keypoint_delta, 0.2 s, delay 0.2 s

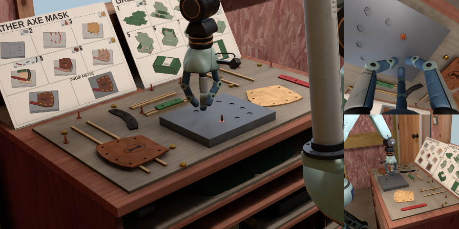R 52 558 1345, 0 100 0, -84 0 -53, 18, tips 0 -17 146, 15 8 146, -15 8 146. Base. Camera 630, -2 40 92, 100 4 0

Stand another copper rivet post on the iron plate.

R418501550504500498490500505t500499500i501500500m499500500 B500500500
